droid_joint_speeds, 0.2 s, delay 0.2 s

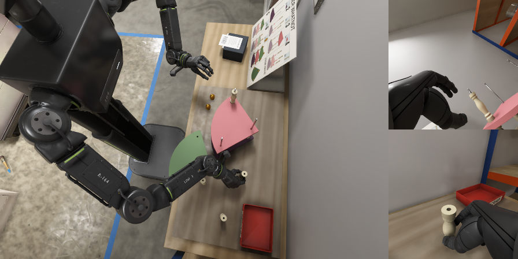R joints 46 34 -86 76 -5 -52 153, 602 -186 55, 50 39 -77, 60 -80 -1, 8, tips 13 25 104, 13 53 105, 6 38 53, -9 36 47, -18 35 42. L joints 40 66 -108 113 -99 -72 146, 403 190 212, 82 -43 -37, -33 17 -93, 40, tips 13 -13 105, 20 -66 105, 5 -66 106, -9 -34 55, -18 -33 50. Torso joints 925. Base. Camera 491 -308 941, -14 32 -94, 98 17 -8

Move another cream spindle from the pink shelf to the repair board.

[-0.01, -0.01, 0.00, -0.01, -0.01, 0.01, 0.00, 0.88, -0.002, -0.028, 0.005, -0.003, 0.025, 0.005, 0.000, 0.000, 0.000, 0.000, 0.000, 0.000, 0.000, 0.000, 0.000, 0.00, 0.00, 0.00, 0.00, 0.00, 0.00, 0.00, 0.51, 0.000, 0.000, 0.000, 0.000, 0.000, 0.000, 0.000, 0.000, 0.000, 0.000, 0.000, 0.000, 0.000, 0.000, 0.000, 0.000, 0.000, 0.000, 0.00]
